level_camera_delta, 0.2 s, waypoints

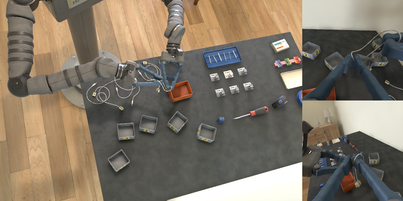R 155 1144 516, 97 23 -10, -11 0 -99, 1. L 209 1209 517, -4 45 -89, -100 -2 4, 0. Camera 2226, 10 93 35, 99 -10 0

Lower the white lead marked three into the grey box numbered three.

R498491500499500498499 L463531502502500498528
